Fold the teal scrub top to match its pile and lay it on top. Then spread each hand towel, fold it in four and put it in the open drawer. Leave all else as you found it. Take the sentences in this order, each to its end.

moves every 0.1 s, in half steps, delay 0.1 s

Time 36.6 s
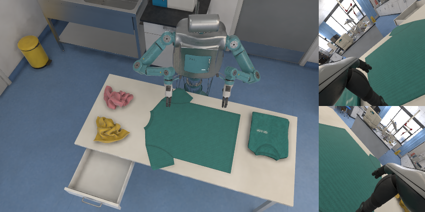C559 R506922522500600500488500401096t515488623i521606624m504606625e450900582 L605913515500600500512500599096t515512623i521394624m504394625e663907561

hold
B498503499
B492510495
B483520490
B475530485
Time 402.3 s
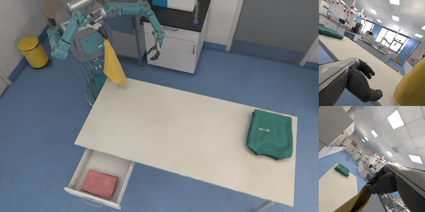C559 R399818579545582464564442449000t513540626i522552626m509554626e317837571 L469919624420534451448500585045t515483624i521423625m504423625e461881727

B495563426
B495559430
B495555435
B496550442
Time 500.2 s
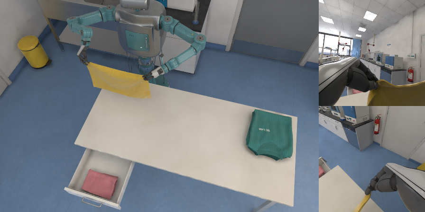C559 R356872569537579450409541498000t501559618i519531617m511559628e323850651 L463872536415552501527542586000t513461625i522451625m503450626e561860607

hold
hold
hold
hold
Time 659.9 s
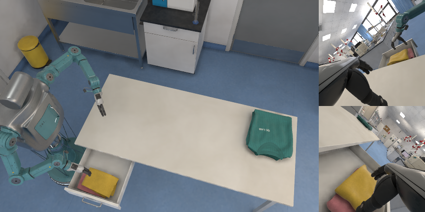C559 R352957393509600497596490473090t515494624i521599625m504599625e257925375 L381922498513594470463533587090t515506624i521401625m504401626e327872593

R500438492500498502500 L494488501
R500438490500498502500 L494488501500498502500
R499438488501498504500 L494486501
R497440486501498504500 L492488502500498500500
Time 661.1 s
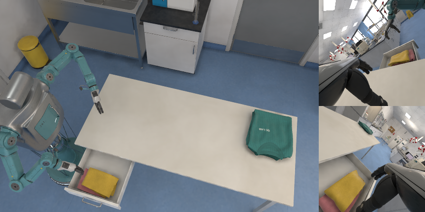C559 R349925384505600499598495480090t515494624i521599625m504599625e267916363 L377915499513595472460531586090t515506624i521401625m504401626e325866594

R486466476500496502500 L498494500
R490480484 L498496500500500502500
hold
hold
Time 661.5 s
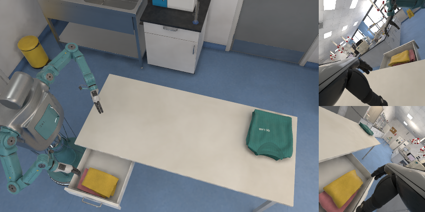C559 R346919380504600499598496482090t515494624i521599625m504599625e267913359 L377914500513595472459531586090t515506624i521401625m504401626e325866595

hold
hold
hold
L502500500
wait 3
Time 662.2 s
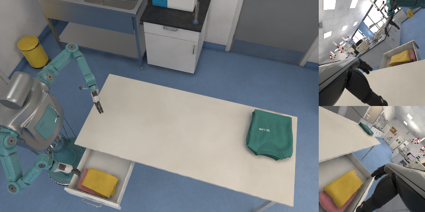C559 R346919381504600499598496482090t515494624i521599625m504599625e267913359 L377914500513595472459531586090t515506624i521401625m504401626e325866595

hold
hold
hold
hold
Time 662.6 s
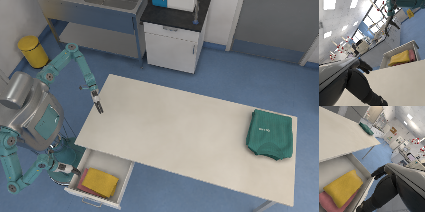C559 R346919381504600499598496482090t515494624i521599625m504599625e267913359 L377914500513595472459531586090t515506624i521401625m504401626e325866595

hold
hold
hold
hold
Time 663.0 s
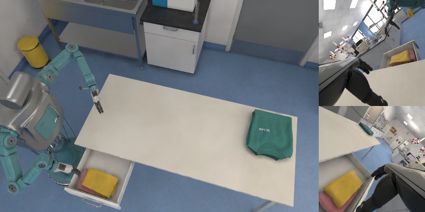C559 R346919381504600499598496482090t515494624i521599625m504599625e267913359 L377914500513595472459531586090t515506624i521401625m504401626e325866595

done
